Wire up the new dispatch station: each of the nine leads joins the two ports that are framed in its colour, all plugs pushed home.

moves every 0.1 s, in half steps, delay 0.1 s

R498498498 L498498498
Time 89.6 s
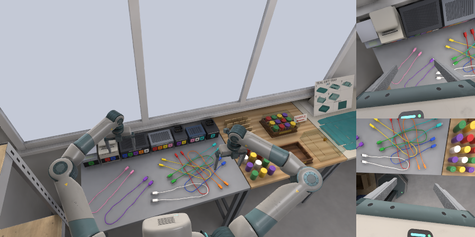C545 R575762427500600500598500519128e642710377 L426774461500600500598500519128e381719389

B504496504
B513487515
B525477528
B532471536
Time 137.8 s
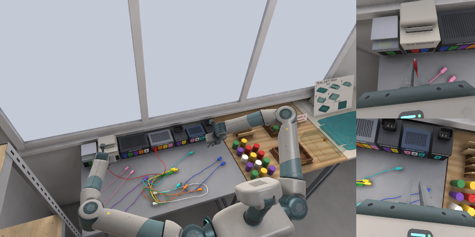C545 R563799493491595531596499529022e646699461 L394819466485588545595499533012e417742353

L497528516
L499512506
hold
hold
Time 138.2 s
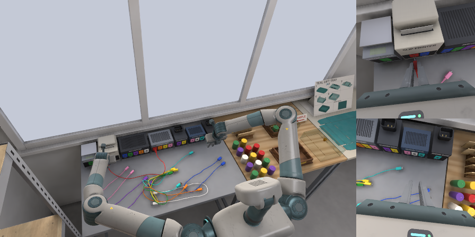C545 R563799493491595531596500529022e646699461 L393825471486588546596500529012e419745358

hold
L501500504500498500500
L501500508
L498500514
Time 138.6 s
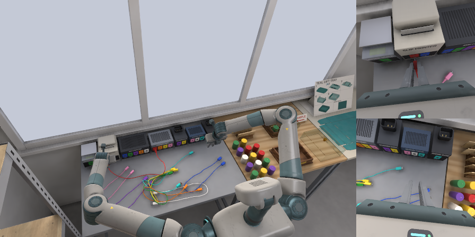C545 R563799493491595531596500529022e646699461 L393825472486588546596499529012e419745359

L497498516
L497496520
L496496522
L494496525
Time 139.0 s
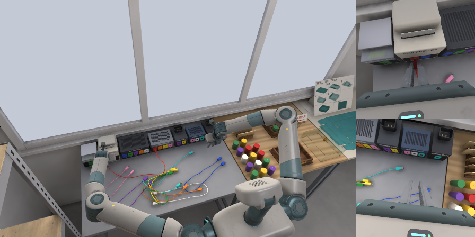C545 R563799493491595531596500529022e646699461 L392825474487588545596499530012e420745362

L493498529504498503500
L494500525
L494500521
hold
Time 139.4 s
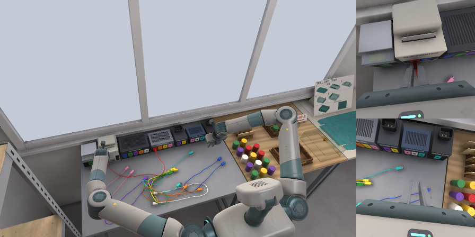C545 R563799492491595531596500529022e645699461 L391825476487588545595499530012e421746366

L495500519
Re498502502 L498500512e503496507
L499500504
L502500500
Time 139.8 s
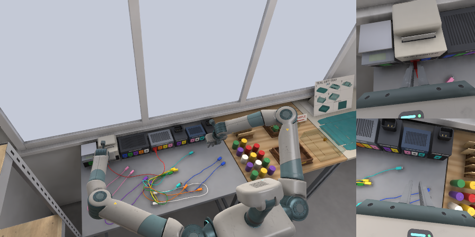C545 R563799493491595531596500529022e645699461 L391825476486588545595500530012e421746366

L502500498
L504500499
hold
hold
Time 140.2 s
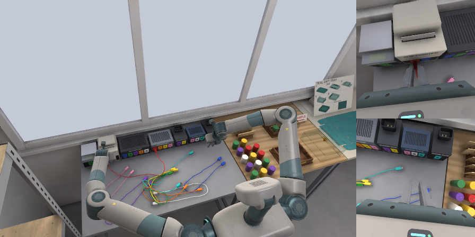C545 R563799493491595531596500529022e646699461 L391825476485588546595500530012e421745364

L504500501500500500510
hold
L502498498
hold
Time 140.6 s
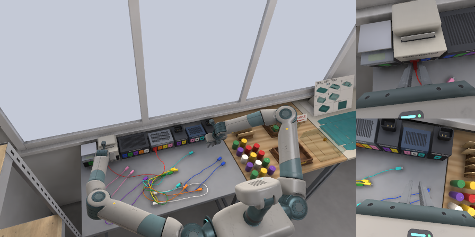C545 R563799493491595531596500529022e646699461 L392826476486588546595500530022e421745364

R500498498500502500508 L503492496
R492502501500510500500 L505482493
R479508507500524500500 L506466489
R457516513502546500500 L513438480
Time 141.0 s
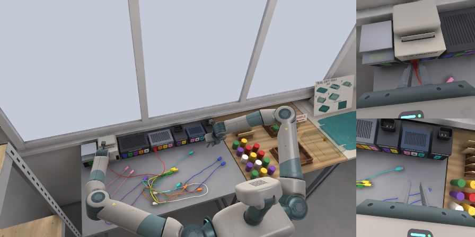C545 R562799493492595531597500526030e645699461 L392824475486588546595500530022e420745363

R438526518502568500500 L525414472
R424534520502582500500e347528505 L556414459
R419540521502590500500e340544500 L583428451
R423548522504592501500e343560494 L608448449
